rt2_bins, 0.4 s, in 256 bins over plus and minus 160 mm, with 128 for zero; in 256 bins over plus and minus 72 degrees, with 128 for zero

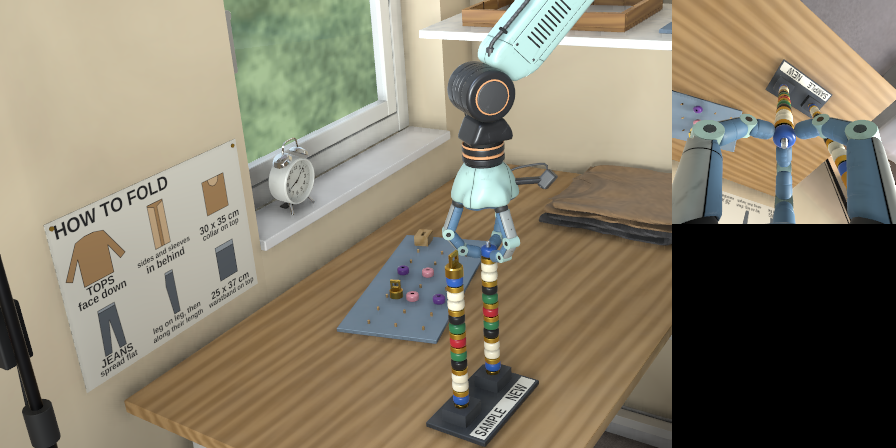R 296 330 234, 0 0 -100, -5 100 0, 22, tips 0 -20 132, 18 11 132, -13 8 133. Base. Camera -259 1373 817, 57 -72 -40, -80 -59 -10

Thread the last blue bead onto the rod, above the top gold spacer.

0 133 125 156 128 128 128 187 128 125 128 130 129 128 120 132 128 128 128 128
